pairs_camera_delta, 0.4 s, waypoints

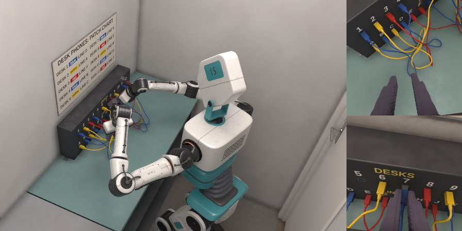R -344 -67 2007, -71 33 62, 36 -58 73, 13. L -296 102 1738, -33 43 84, 82 -31 49, 28. Camera 1472, 12 -74 -66

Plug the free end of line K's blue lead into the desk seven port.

R: position x=-11 y=-4 z=+3 rotation rx=+0.0 ry=-0.2 rz=+0.1 grip=-13 | L: position x=-1 y=+0 z=+0
